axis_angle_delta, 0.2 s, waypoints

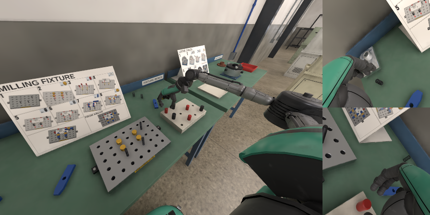R 527 -293 88, -1 0 -100, 70 72 0, 38, tips 15 20 124, 24 73 125, 6 73 125, -10 40 66, -22 39 60. L 384 424 178, 1 -1 -100, -98 -17 -1, 96, tips 15 12 123, 21 -106 124, 4 -106 125, -13 -107 122, -28 -104 102. Base. Head -26 35. Camera 120 -39 476, 67 -36 -65, -44 -90 4

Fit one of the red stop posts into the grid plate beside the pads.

right position: -0.1 0.1 -0.4; rotation: 0.01 0.04 -1.00 0.5; gripper: 3.0; thumb: 0.0 0.5 0.0; index: 0.0 -0.4 0.0; middle: 0.0 -0.4 0.0; ring: 0.0 0.0 -0.1; little: 0.0 0.0 0.0
left position: 0.0 0.0 0.0
base: 0.0 0.0 0.0
